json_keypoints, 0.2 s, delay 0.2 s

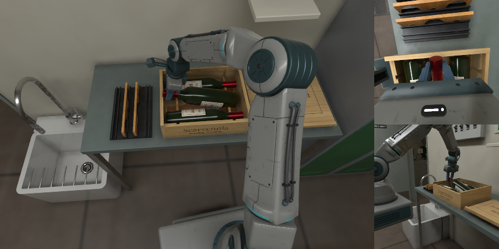R 629 116 119, 3 27 -96, 99 -12 -1, 28. Base. Camera 108 137 824, 47 -8 -88, -19 -98 -1
{"arm": {"points": [625.4, 84.3, 234.7, 604.8, 119.3, 119.2, 652.6, 113.4, 119.0]}, "base": [0.0, 0.0, 0.000]}

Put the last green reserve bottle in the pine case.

{"arm": {"points": [625.0, 81.5, 240.3, 618.6, 115.8, 125.0, 638.5, 113.3, 124.9]}, "base": [0.1, 0.0, 0.000]}
